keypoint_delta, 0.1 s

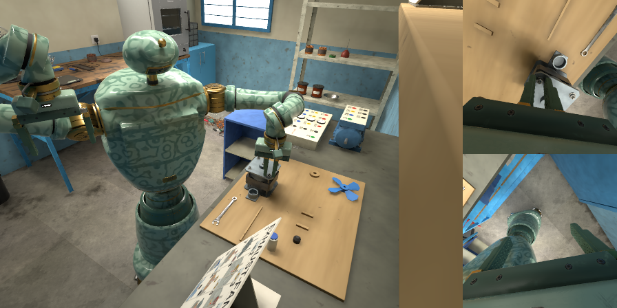R -392 317 497, 0 100 0, -86 0 -51, 110. L 148 514 657, 0 100 0, -96 0 26, 17. Base. Camera 633, 2 56 83, 100 -3 0

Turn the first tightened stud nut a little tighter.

R500500500 L500500500517499495484499504 B500500500
